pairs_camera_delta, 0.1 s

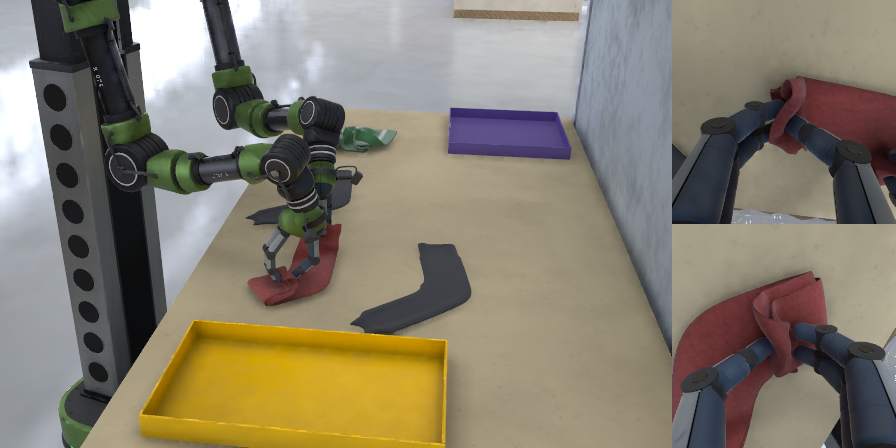R -100 96 1506, -32 90 31, -89 -18 -41, 18, tips 0 -19 145, 12 17 146, -12 16 147. L -30 10 1641, 0 91 42, -1 42 -91, 0, tips 0 7 144, 12 -7 147, -12 -8 147. Base. Camera 1571, 0 -90 -43

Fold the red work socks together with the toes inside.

R: position x=+0 y=+0 z=+0 grip=+21 thumb thumb_x=+0 thumb_y=-9 thumb_z=+1 index index_x=+0 index_y=+9 index_z=+0 middle middle_x=+0 middle_y=+11 middle_z=+0 | L: position x=+0 y=+0 z=+0 thumb thumb_x=+0 thumb_y=-20 thumb_z=-11 index index_x=+0 index_y=+18 index_z=-9 middle middle_x=+0 middle_y=+20 middle_z=-11 | base forward=+0 left=+0 turn_left=+0.0
